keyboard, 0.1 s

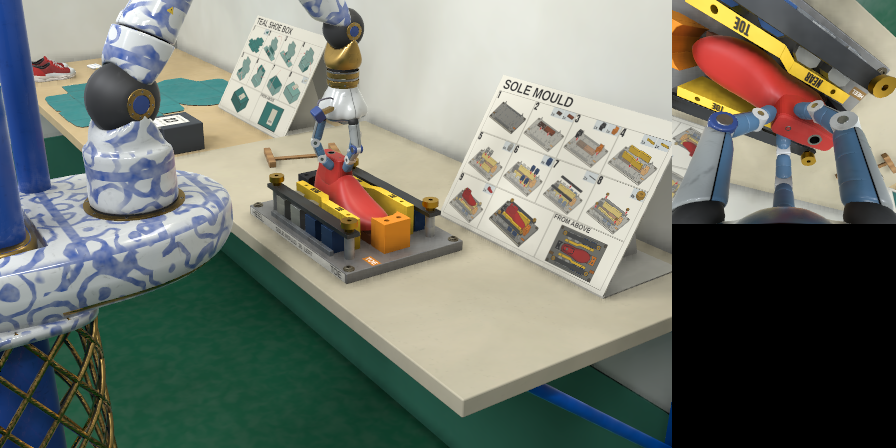R 4 535 1530, -2 100 -1, -50 0 86, 24, tips 0 -17 145, 19 10 146, -18 10 146. Base. Camera 1487, -1 40 92, 100 1 0

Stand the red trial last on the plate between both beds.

> x1 thumb 0 -3 0 index 5 2 2 middle -5 2 2
